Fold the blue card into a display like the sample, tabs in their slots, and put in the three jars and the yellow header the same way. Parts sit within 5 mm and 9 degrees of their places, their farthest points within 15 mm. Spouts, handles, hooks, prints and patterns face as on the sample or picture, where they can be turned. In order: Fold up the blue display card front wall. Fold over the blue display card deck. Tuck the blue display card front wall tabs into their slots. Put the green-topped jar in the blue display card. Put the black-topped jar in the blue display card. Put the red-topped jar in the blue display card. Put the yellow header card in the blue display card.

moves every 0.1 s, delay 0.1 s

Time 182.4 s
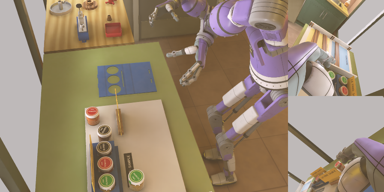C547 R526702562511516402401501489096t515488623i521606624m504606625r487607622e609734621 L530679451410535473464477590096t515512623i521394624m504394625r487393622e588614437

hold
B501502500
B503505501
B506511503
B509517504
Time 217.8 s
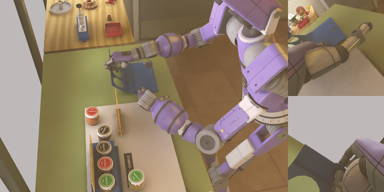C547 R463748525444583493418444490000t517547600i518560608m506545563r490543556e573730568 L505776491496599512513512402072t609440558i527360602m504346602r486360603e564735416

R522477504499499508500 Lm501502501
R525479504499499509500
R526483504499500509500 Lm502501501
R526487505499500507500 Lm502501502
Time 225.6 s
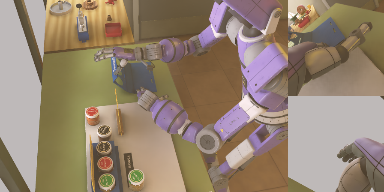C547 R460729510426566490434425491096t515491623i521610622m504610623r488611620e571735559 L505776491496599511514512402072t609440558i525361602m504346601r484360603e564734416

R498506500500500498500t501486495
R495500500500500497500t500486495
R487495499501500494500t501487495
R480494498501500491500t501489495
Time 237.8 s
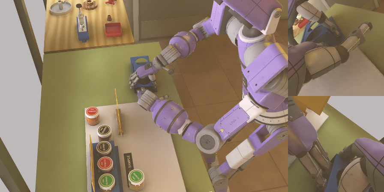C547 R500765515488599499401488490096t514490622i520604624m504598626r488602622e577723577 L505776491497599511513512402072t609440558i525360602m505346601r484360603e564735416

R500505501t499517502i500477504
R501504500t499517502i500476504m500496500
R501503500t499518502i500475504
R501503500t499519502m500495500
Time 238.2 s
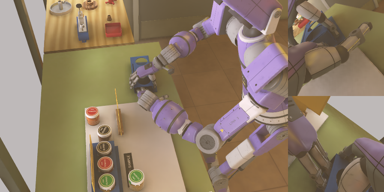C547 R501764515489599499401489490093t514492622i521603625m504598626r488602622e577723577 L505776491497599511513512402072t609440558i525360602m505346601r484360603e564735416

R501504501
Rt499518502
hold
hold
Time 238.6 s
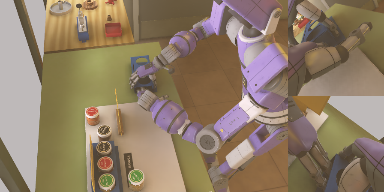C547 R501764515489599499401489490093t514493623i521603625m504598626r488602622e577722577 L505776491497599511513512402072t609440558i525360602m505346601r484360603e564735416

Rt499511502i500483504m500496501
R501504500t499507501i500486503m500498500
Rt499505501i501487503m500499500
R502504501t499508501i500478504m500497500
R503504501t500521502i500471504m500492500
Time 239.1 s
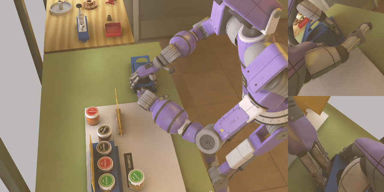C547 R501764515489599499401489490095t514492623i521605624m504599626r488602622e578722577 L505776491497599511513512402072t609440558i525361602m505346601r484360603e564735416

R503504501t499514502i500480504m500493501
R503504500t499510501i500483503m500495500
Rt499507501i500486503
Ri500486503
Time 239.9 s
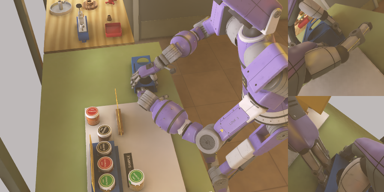C547 R502764515489599499401489490096t515491622i521604624m504601626r488602622e578722578 L505776491497599511513512402072t609440558i525361602m505346601r484360603e564735416

Rt499506501i500485504
R500504500t499509502i500482504m500494501r500497501
R500505500t499513502i500480503m500493500
R500506500t499515502i500479503m500493500
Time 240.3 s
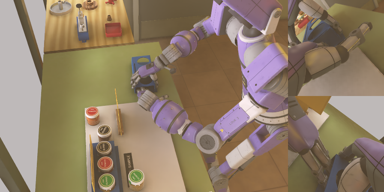C547 R502764515489599499401489490096t515489622i521604625m504600627r488601622e578722578 L505776491497599511513512402072t609440558i525360602m505346601r484360603e564735416

R500507500i500481503
R500509500t499512502i500487503
R500510500t499510502i501489503m500494501
R501511500t499509502i501489503m500495501r500499500
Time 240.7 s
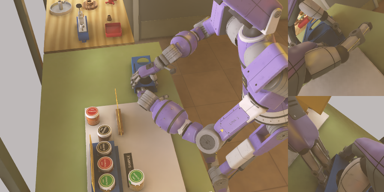C547 R502764515488599499401488490095t515490622i521602625m504599626r488600622e579722578 L505776491497599511513512402072t609440558i525361602m505346601r484360603e564734416

R501511501t499508501i501486503m500496500
R501512501i500483504r500499500
Rt499519502i500474504m500492500r500497500
Rt499528502i500468504m500489501r500496501
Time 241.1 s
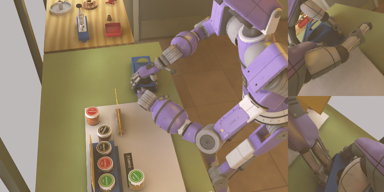C547 R502765515487599499401487490096t515491622i521605624m504600626r488601622e579722578 L505776491497599511513512402072t609440558i525360602m505346601r484360603e564734416

Rt501534501i500478504m500492500r500495501
Rt501526502i500484503m500495500r500496501
Rt501520502i500487503m500497500r500497500
R500511500t500515502i500489503m500497500r500498500
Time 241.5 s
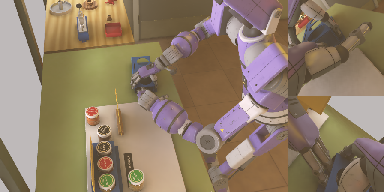C547 R502765515487599499401487489095t515493623i521604624m504600626r488601622e580722578 L505776491497599511513512402072t609440558i525361602m505346601r484360603e564735416

Rt500506501i500493502m500499500r500498500
R500510500t500501500i500494502m500500501
R500508501t500498499i501495502m500501500r500498500
R499505501t500495499i501496502m500501500
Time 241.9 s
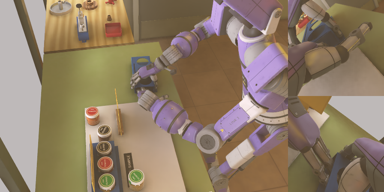C547 R502765515487599499401487489096t515493623i520607623m504602625r487602621e579723578 L505776491497599511513512402072t609440558i525361602m505346601r484360603e564735416

R500503501t500495499i501496502m500501500r500499500
R501501500t500508502i500491503m500498500
R501500500t501526504i499482505m500493501
R500500500t501540502i499472506m500487501r500495501
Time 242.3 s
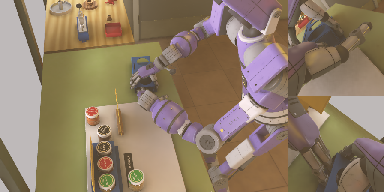C547 R502765515489599499401489489096t515489622i521609623m504603626r487602621e579722578 L505776491497599511513512402072t609440558i526361602m505346601r484360603e564735416

R500500500t501536501i499472505r500493501
Rt501536501i500471506m500487500r500490502
Rt501532502i500475506m501489500r500493501
Rt500523502i500480505m501492500r500495501
Rt500513502i500484505m500495500r500497501
Rt500504501i500489504m500498500r500498500 L501515496
Rt500499500i500491503m500499500r500498500 L501513497492499496500
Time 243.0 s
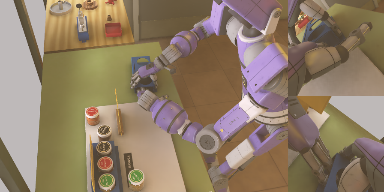C547 R502765515489599499401489489096t515492623i521609623m504602626r487602622e579722578 L505776491497599511513512402072t609440558i526361602m505346601r484360603e564735416

Rt500498499i500491503m500499500r500499500 L501508499495499497500
Rt499498499m500500499r500498500 L500502500498499498500
Rt499498499i500492503 L500498497498499498500
Rt499502500i500493503 L501495489495499498500m499497496r500511508
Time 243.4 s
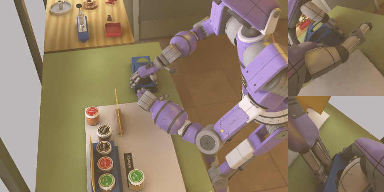C547 R502764515489599499401489489096t515488622i521609623m504601626r487601621e578722578 L505775492497599514513514402069t609440558i525364605m505349605r484363606e564735416

Rt499513503i499489504m500497501r500497501 L502492481492499498500i498509507m498493491r500510507
Rt500525504i499484504m500493501r500495501 L503489476491499498500m498493491
Rt501532504i499480505m500491501 L504481477492500498500i499505503r500505504
L504469478494500498500m501501502
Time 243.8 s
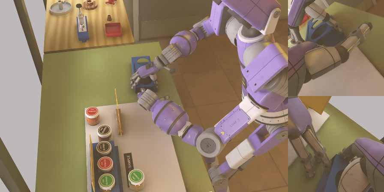C547 R502764515489599499401489489096t514489622i522607624m504599626r487599622e578722578 L506771483499600505514506401067t609440558i522374613m503343597r484373614e564734411

Rt501528503 L503462480496500499500m501503504e494492487
Rt501526503i499483504m500495500 L503460482m501504504
Rt501523503i499484504 L502466486499500499500
Rt500522503m500495500 L501477490m500501501
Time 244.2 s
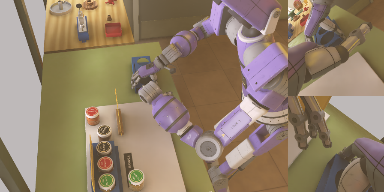C547 R502764515490599499401489489096t515490623i522607624m504599626r487599622e578722578 L507754475499600501514501401064t609440558i522376614m504347601r484375616e561730405

Rt500514502i499486504m500497500r501497500 L501488495
Rt499508501i499489503m500499500r501498500 L500495498
Rt499504500i499491503m501500500r501498500
Rt498500500i499492503
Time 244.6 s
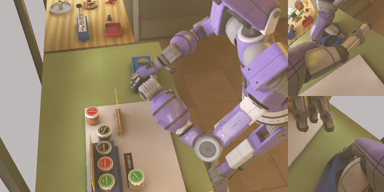C547 R502764515490599499401490489096t516491623i521610623m504601625r488601621e578722578 L508749473500600500514500401064t609440558i522376614m504347602r484375616e559728403

Rt498498499m501500500r500498500
Rt499502500r500498501
Rt500514503i499490503m499497500r500497501
Rt500525504i499484504m499494500r500496501 L500501501
Rt501532504i499479505m500491501r500495501
Rt501531503i499481504
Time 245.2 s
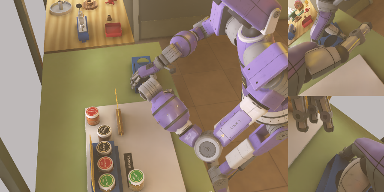C547 R502764515490599499401490489096t514490622i521605624m504599625r487599622e578722578 L508750473500600500514500401064t609440558i522376614m504347602r484375616e559728403

Rt501529503m500492500
Rt501528503i500482504m500493500
Rt500520503i500487503m500494500r500497500
Rt500506501i500496501m500498500r500499500
Rt500499499i500499500m500499500r500499500
R499501500500500500500t499497499i499500500m500500501r500500501
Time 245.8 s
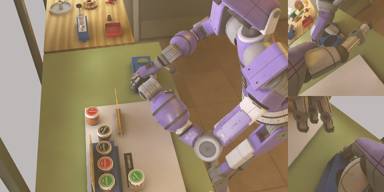C547 R502764515490600499401490489096t515492623i521607623m504601625r487602621e578722578 L508750473500600500514500401064t609440558i522376614m504347602r484375616e559728403

R499500500t499496499i500500499m500500501r500501501
R500497500t499497499i500502499m500502501r500502500
R501492501t500495497i500505497m500506499r500506499
R503484501t500493497m500511496r500511496e496491506
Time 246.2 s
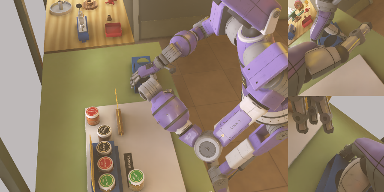C547 R502764515490600499401490489096t515487622i521608622m504603626r487603622e578722578 L508750473500600500514500401064t609440558i522376614m504347602r484375616e559728403

R504477501t500495498
R505474500m500506497
R505475500i501501500m500502498
R504481500
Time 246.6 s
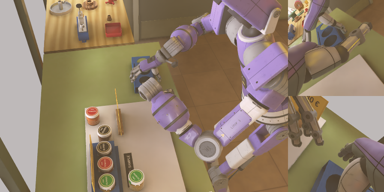C547 R504754515490599499401490489096t515481619i520612620m504613622r487613618e576718580 L508750473500600500514500401064t609440558i522376614m504347602r484375616e559728404

R502489501
R501495501
R500498500
hold
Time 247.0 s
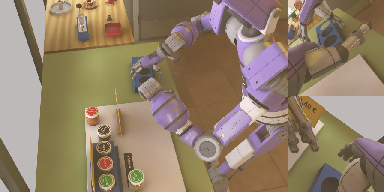C547 R505749515490599499401490489096t515481619i521613620m504613621r487613618e575716582 L508750473500600500514500401064t609440558i522376614m504347602r484375616e559728403

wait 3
R501500500
R501499500
hold
hold
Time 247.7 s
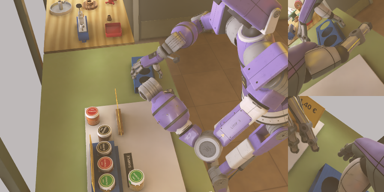C547 R505749515490599499401490489096t515481619i521613620m504613621r487613618e575716582 L508750473500600500514500401064t609440558i522376614m504347602r484375616e559728403

hold
Lt501502502i500501501
Lt499516516i501505504m501506507r500508503
Lt485538539i502510506m502518515r501540507
Lt459552553i502515508m502534520r504576484
Lt428552547i501513506m501536516r506572451
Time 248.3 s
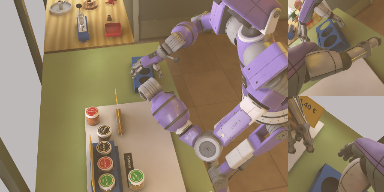C547 R505749515490599499401490489096t515481619i521613620m504613621r487613618e575716582 L508750473500600500514500401079t603466586i523383619m505359613r485402623e559728403

Lt423537527r506541448
Lm500514503
Lt474507500r500499489
Lt490502499r500499495
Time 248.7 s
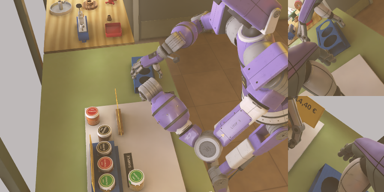C547 R505749515490599499401490489096t515481619i521613620m504613621r487613618e575716582 L508750473500600500514500401096t522511623i524393624m506391625r490461570e559728403

R501499504500501501500 L500499497t495492501i500510502m500507500
R502498511501502501500 L500498490499499501500m500512500
R504495523502503502500 L499496479499498503500i500508501
R506493537503506502500 L497494465499498504500i500503500m500504500
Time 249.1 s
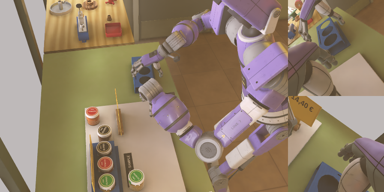C547 R506749519489599500401489491096t515481619i521613620m504613621r487613618e576715583 L507749470499600500515500401088t515505624i524402626m506402626r490460566e560728402

R507491542504507502500e516452530 L497493461499498504500m500501500
R507492538503506502500e510444526 L497494464498498504500i500501500
R505493532503505502500e510455518 L498495469498498504500t500500499
R504494530503504502500e524485507 L497495469498498504500t500498500i500502500m500503500r500500499
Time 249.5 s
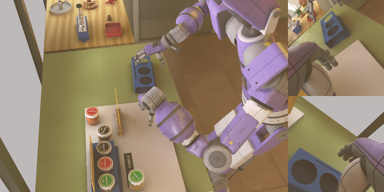C547 R509745535486599506401486499096t515481619i521613620m504613621r487613618e583696594 L506746455493600498518499402084t515503625i523405625m506404626r490460566e564726392

R506492538503506503500e545510499 L497494462499498504500t500490502i500506501m500506500r500500497
R509490550504508503500e558518494 L497491453498497505500t500499500i500499500m501500500r499500500
R510489556505509503500e557514491 L497491448498497506500i500498500r500500501
R509488556506509504500e548508489 L496491448498497506500m500497500
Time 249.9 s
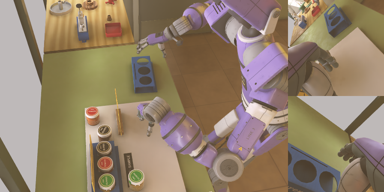C547 R512741553483598511402482507096t515481619i521613620m504613621r487613618e599695595 L504743437486599495522498402076t515498625i523407626m506407626r490460565e570724382

R508489556506509504500e542504489 L495491448498497506500
R509490554505508504500e536500489 L495492449498497506500
R509489553504508505500e531498489 L496491450498497507500
R509489554504508505500 L496491448498497507500
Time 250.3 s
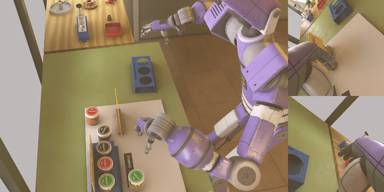C547 R516736577479596521405475518096t515481619i521613620m504613621r487613618e618697590 L501739415477597492526499403081t515501625i523405626m506405626r490460566e578718371

R508489553504508505500 L496491449498497506500
R508489553504508504500 L496493450499497506500
R508490551504507504500 L496497456499497506500
R508490548504507504500e510497496 L497502463498497505500
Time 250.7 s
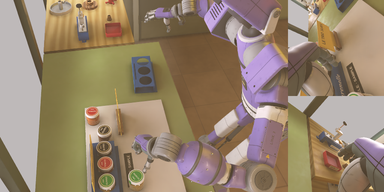C547 R519732597476593527409469526096t515481619i521613620m504613621r487613618e628696586 L499736396469594490530500405081t515501625i523405626m506405626r490460566e586713364

R506493537503506503500e506495499 L498508478
R503496522502504502500 L500512493
R501498510 L500510500500500500500
hold
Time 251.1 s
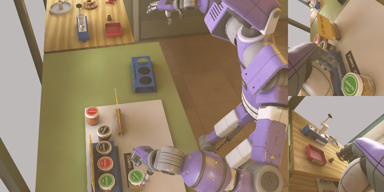C547 R522729613474591533413463532096t515481619i521613620m504613621r487613618e630695585 L498739385465593488532500405081t515501625i523405626m506405626r490460566e590712362

R500500500
hold
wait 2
L498504501t500496500i500503500m500504500
L497510501
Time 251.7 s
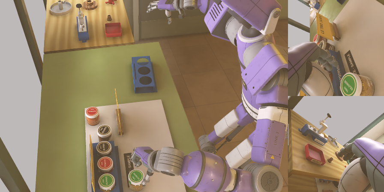C547 R522729614474591534413463532096t515481619i521613620m504613621r487613618e630695585 L498740385465593488532500405081t515501625i523405626m506405626r490460566e590713362

L495518502t500496500i500503500m500504500
L494523502t500496500i500501500
L495522502t501485500i500507500m500507499r500500498
L497517501t500499500i500499500m500501500r499500500
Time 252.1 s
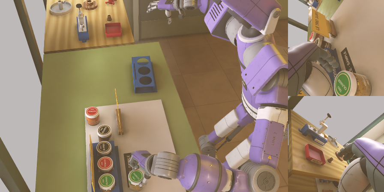C547 R522729614474591534413463532096t515481619i521613620m504613621r487613618e630695585 L496748386465593488532500405071t515495625i523408626m506410626r490460566e589715364

L498512501t500504500i500500499m500499500
L499507500r500500501
L500503500
hold
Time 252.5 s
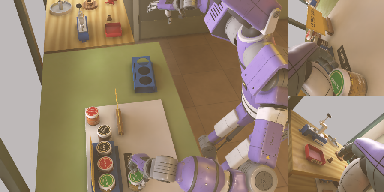C547 R522729614474591534413463532096t515481619i521613620m504613621r487613618e630695585 L495752386465593488532500405071t515496625i523410625m506410625r490460566e589717366

Li500500501
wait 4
L500499499
hold
hold
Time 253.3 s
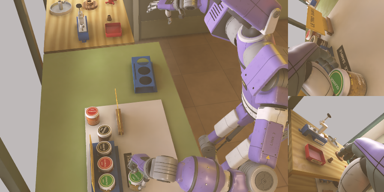C547 R522729614474591534413463532096t515481619i521613620m504613621r487613618e630695585 L495752387465593488532500405072t515497625i523410626m506410625r490460566e589717366

hold
Lt500496500i500504500m500506500
Lt500491500i500509500m500511500
Lt500490500i500510500m500512500
Lt500490500i500510500m500505500
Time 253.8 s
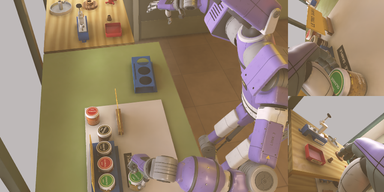C547 R522729614474591534413463532096t515481619i521613620m504613621r487613618e630695585 L495752386465593488532500405059t515491625i523416626m506418625r490460566e589717366

Lt500500499i500499500
Lt501484498i500506499m500508498r500500498
Lt502467493i499514498m500517495r500500497
Lt503459488i498519496m500521493
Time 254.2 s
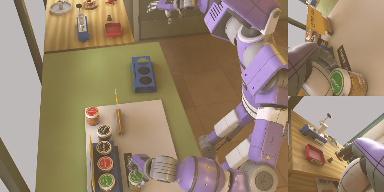C547 R522729614474591534413463532096t515481619i521613620m504613621r487613618e630695585 L495752386465593488532500405052t515487624i524420626m506421625r490460565e589717366

Lt503460489r500500497
Lt503457486i498524495m499526492r500500497
hold
L500500500t503460488i498522496m499524493r500500497
L500496500t503464490i498519496m500521494
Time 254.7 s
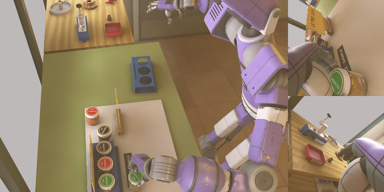C547 R522729614474591534413463532096t515481619i521613620m504613621r487613618e630695585 L495752386465593488532500405050t515486624i524421625m506421625r490459561e589717366

L500489500500501500500t502469492i499515497m500518495r500499497
L500484509500502501500t501474495i499512498m500515496
L501484525500504501500t500478496i499510499m500513497r500499498
L503487541500505500500t500481497i499508499m500511498r500499498
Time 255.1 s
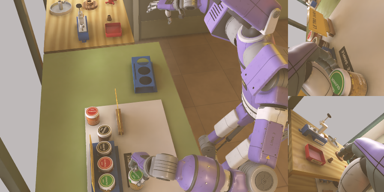C547 R522729614474591534413463532096t515481619i521613620m504613621r487613618e630695585 L495749388464593488531500405050t516487625i524421625m506422625r490459558e589716365

L503491550500506500500t500482497
L503494554501507500500t500478497i499510499m500513497r500499499
L503495556501508500500t501468493i499515498m500517495
L503494554500507500500t502462490i498518497m499520494e482512519
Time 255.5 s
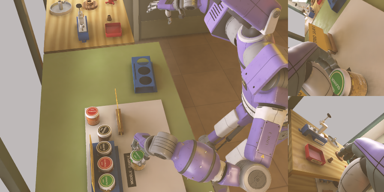C547 R522729614474591534413463532096t515481619i521613620m504613621r487613618e630695585 L497745404463593491524499403051t516488624i524421625m506422626r490458556e585719369

L503495553500507500500t502461489i498518496m499521493
L503495554501507500500
L504495554501507500500t502464491i498517497m500520494
L503495554501507500500t501466492i498515498m500518495
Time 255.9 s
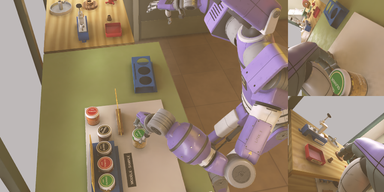C547 R522729614474591534413463532096t515481619i521613620m504613621r487613618e630695585 L498743431463593495512500401050t516487624i524422625m506422626r490457556e577724378

L503495554500507500500t501470493i499513498m500516495
L503495553500507500500t500474495i499512498m500514496
L503494554500507500500t500477496i499510498m500513496
L503495555500507500500t500479497i499509499m500512497
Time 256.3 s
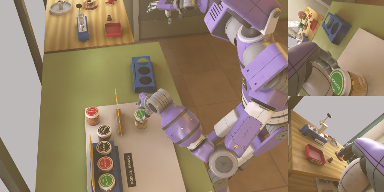C547 R522729614474591534413463532096t515481619i521613620m504613621r487613618e630695585 L500741454462593499502500400050t516487625i524421626m506422626r490457556e567726389

L503495553501507500500t500480497
L503494554501507500500t500475496i499510499m500513497
L503494554500507500500t501469493i498514498m499516495e477492530
L504495553500507500500t501464491i498516497m499519494e478489530
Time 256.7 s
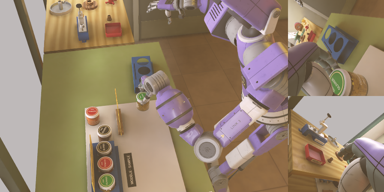C547 R522729614474591534413463532096t515481619i521613620m504613621r487613618e630695585 L501740478463593503491500400051t516488625i524422626m506422626r490457556e557726404

L503495553501507500500
L503495554501507500500
L503494555501507501500t501466491
L503496551500506501500t501467492i499515497m500518494e483483532
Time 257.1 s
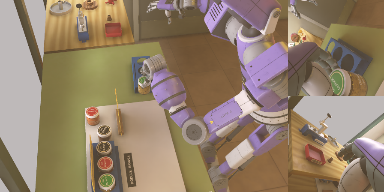C547 R522729614474591534413463532096t515481619i521613620m504613621r487613618e630695585 L503738501464593507481500402050t515487624i524422625m506422626r490457556e549722419

L503500545500506500500t501470493i499514497m500517495e482478523
L502506532t501471494i499513498m500516495e486480513
L501512515501502500500t501473495i498512498m500515496e492488500
L500511502t501474495i498511498e496495494
